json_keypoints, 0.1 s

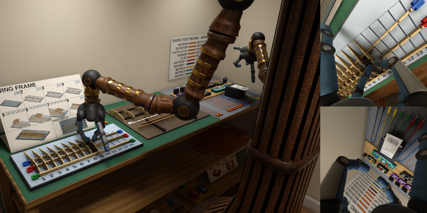R 519 -622 1008, 49 -42 -77, 42 88 -22, 37, tips 0 -29 163, 146 0 157, 0 28 163, -146 0 158. L 529 564 828, 1 6 -100, 0 -100 -6, 10, tips 0 15 178, 140 0 163, 0 -15 179, -141 0 162. Base. Camera -478 1077 1483, 67 -62 -40, -66 -75 5
{"right": {"points": [460.3, -571.2, 1100.1, 506.6, -646.9, 1014.5, 530.6, -596.6, 1002.0], "thumb": [0.0, -28.7, 163.2], "index": [146.1, -0.1, 157.3], "middle": [0.1, 28.0, 163.2], "ring": [-145.8, -0.1, 157.6]}, "left": {"points": [528.2, 556.1, 947.8, 528.9, 548.8, 827.1, 528.9, 578.9, 829.0], "thumb": [0.0, 15.1, 178.3], "index": [140.4, 0.0, 162.5], "middle": [0.3, -14.6, 178.7], "ring": [-140.5, 0.2, 162.4]}, "base": [0.0, 0.0, 0.000]}

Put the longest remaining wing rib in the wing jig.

{"right": {"points": [460.3, -571.1, 1100.1, 506.6, -646.9, 1014.5, 530.6, -596.5, 1002.0], "index": [146.3, -0.1, 157.0], "middle": [0.2, 28.1, 163.2], "ring": [-145.8, -0.1, 157.7]}, "left": {"points": [528.7, 548.6, 962.9, 529.2, 541.1, 842.2, 529.3, 571.5, 844.1], "thumb": [0.0, 15.0, 178.1], "index": [145.4, 0.0, 157.5], "middle": [0.3, -14.8, 178.7], "ring": [-145.2, 0.2, 158.0]}}
